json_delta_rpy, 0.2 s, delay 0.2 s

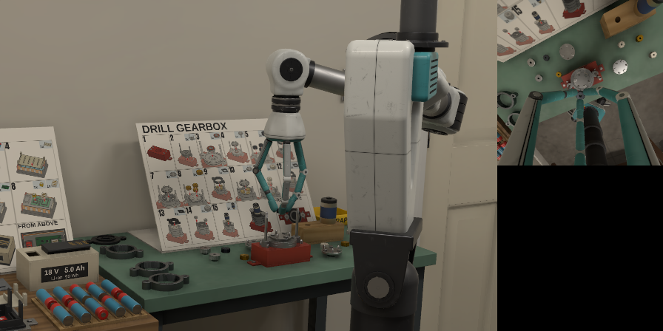R 276 -394 120, 0 0 -100, -100 10 0, 14, tips 0 -12 199, 12 7 199, -12 7 199. Base. Camera -153 1188 500, 30 -94 -18, -95 -31 4

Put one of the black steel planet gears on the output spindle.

{"arm": {"position": {"x": 8.1, "y": -13.1, "z": -16.0}, "grip": 0.00}}
